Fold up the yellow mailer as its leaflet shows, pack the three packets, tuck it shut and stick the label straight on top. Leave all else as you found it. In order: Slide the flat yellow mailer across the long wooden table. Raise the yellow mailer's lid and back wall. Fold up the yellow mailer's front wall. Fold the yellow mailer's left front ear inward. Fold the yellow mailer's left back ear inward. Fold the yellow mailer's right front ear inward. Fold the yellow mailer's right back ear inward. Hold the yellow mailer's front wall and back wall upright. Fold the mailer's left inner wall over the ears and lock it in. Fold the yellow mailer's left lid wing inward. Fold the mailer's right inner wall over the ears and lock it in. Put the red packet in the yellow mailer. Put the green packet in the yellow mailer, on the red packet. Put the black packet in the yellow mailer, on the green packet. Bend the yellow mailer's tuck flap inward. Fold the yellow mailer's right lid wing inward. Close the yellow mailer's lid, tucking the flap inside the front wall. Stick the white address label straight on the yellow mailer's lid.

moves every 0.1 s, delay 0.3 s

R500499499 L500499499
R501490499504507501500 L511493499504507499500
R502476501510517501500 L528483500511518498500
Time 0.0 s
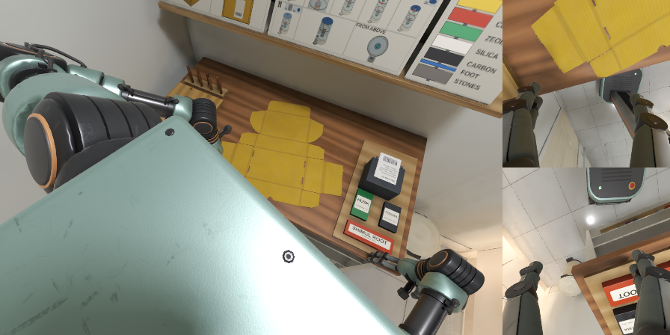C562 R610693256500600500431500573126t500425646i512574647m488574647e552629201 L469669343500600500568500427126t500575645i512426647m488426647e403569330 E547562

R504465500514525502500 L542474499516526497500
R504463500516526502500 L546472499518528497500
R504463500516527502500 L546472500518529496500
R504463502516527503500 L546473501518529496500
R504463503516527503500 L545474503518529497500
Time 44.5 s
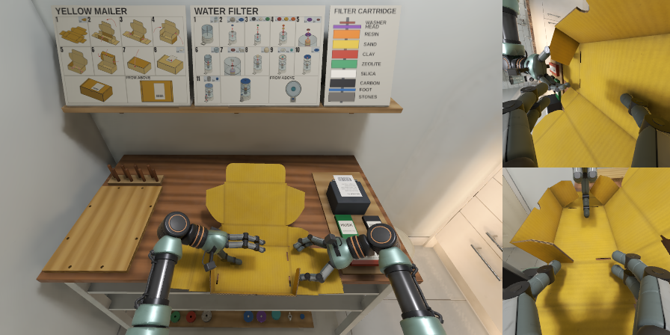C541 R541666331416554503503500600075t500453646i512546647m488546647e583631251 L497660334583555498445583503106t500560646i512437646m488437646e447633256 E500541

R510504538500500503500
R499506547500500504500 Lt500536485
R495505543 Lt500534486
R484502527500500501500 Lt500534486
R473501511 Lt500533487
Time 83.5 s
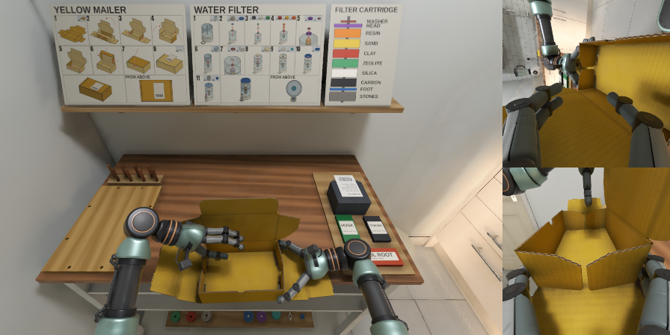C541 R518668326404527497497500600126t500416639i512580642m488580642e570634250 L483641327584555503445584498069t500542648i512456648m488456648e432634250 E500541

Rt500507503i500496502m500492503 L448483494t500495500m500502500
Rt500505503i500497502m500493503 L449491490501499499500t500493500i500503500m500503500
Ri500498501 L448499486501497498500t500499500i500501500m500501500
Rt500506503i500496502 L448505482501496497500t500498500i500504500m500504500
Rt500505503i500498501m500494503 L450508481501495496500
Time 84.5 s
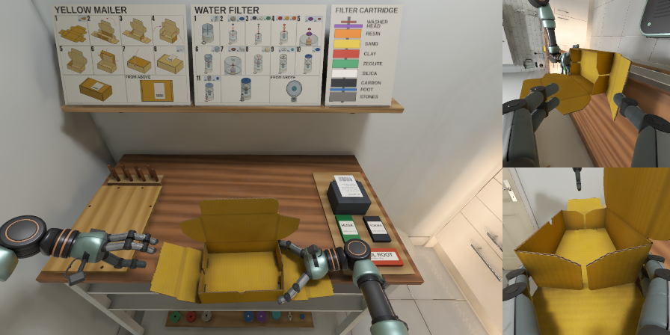C541 R519668326404527497497500600126t500414639i512581642m488580643e571634251 L432634317586550510451587495077t500548646i512454647m488453647e370594233 E500541

Rt500510505i500493503m500490504 L505553485504479487500t500497500i500505500m500505500
Rt500511505i500493503m500489504 L518547491503485491500t500496500
Rt500510505m500490504 L531539498501493496500t500496500
Rt500509504i500495502 L529524502500498499500t500499500i500501500
Ri500493503m500488505 Lt500492499i500512500m500507499
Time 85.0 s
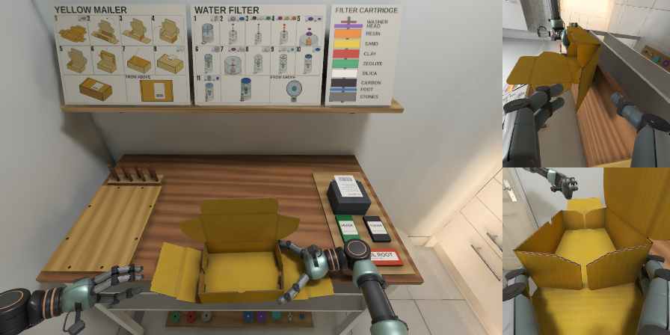C541 R519668326404528497497500600126t500415639i512580642m488580643e571634251 L425656310586530542473595488068t500545646i512460647m488460647e374598217 E500541

Rt500512506i500489505m500484507 L507504501i500516500
Rt500516507i500487506m500482507 Lt500497499i500510500m500503499
R496500498500499500500t500518508i500486506m500481507 L500499500500500501500t500502500i500500501m500496500
Rt500515507i500489505m500483506 Lm500495501
R497500498t500513506i500491504m500485506 L494499499
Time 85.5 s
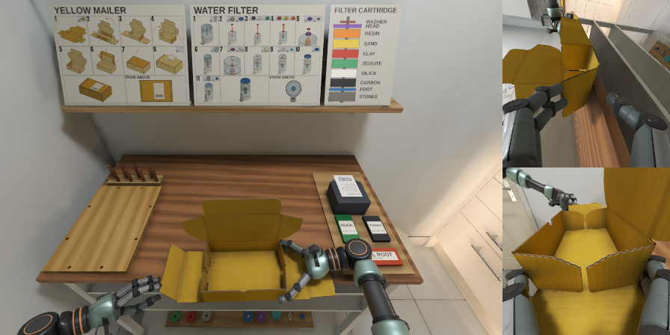C541 R519668326404528497497500600126t500415639i512581642m488580642e571634251 L433667310584525548479597487056t500537645i512462646m488466646e387613213 E500541

Rt500511505i500492503m500487505 L487499499i500501501
Rt500509505i500494503m500489505 L481499499m500498500
Rt500508504m500490504 L481499499
Ri500496502 L486498499i500501500m500499500
Rt500507504i500497502m500491504
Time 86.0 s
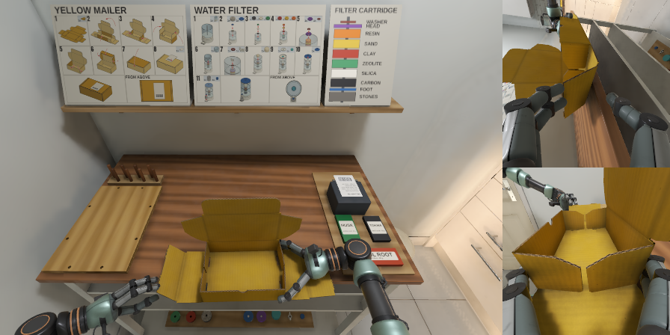C541 R519668326404528497497500600126t500415639i512580642m488580643e571634251 L431668309584525548478597487060t500538645i512460647m488463647e386612213 E500541

Rt500506503i500497501m500492503
Rm500493503 L501499499
Rt500505503i500498501
Rt500506503i500498501
Rt500509504i500495502m500490504 L500499498
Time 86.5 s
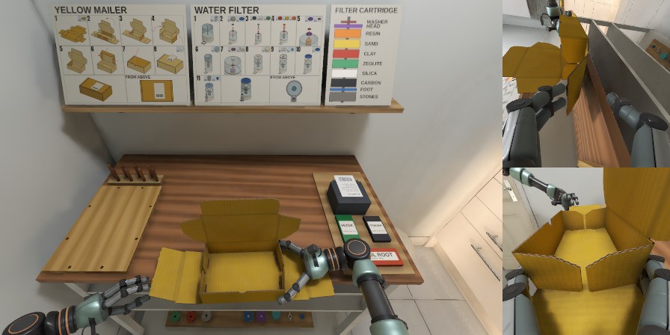C541 R519668326404528496496501600126t500414639i512581642m488580643e571634251 L425667309584526548478597487060t500539645i512462647m488462647e384610214 E500541

Rt500509504m500491504 L500499497
Rt500509505i500494503m500490505
Rt500514507i500491504m500485506
Rt500516507i500489504m500482506
Rt500514506i500491503m500485505
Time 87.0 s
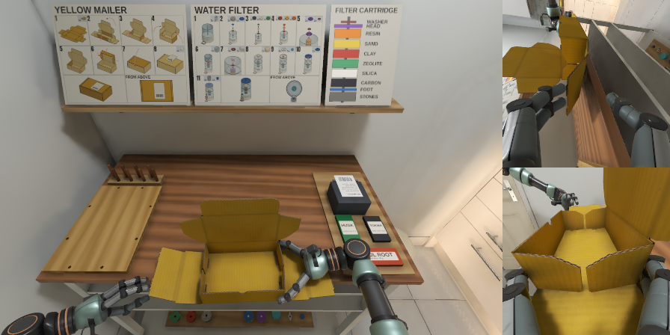C541 R519669326404528496496500600126t500415639i512580642m488580642e571634251 L425667309584526548478597487060t500539645i512462647m488462647e383609214 E500541

Rt500509504i500496502m500490504 L499501499
Ri500498502 L493511498500499500500
Rt500513506i500494503m500487505 L489522498
Rt500514507i500490504m500485506 L499527499
Rt500517508i500487505m500482507 L515522500
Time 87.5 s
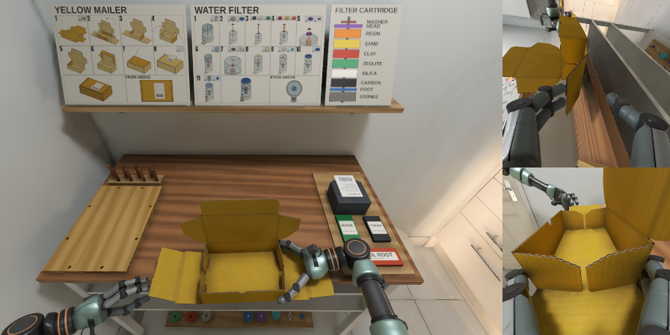C541 R519669326404528496496500600126t500415639i512580642m488580643e571634251 L425668309584526548478597487060t500539645i512462647m488462647e384609214 E500541

Rt500525509i500483506m500476507 L526507500
Rt500524509i500485506m500477507 L529489500
Rt500523509m500478507 L526474500
L522467500
L523466500
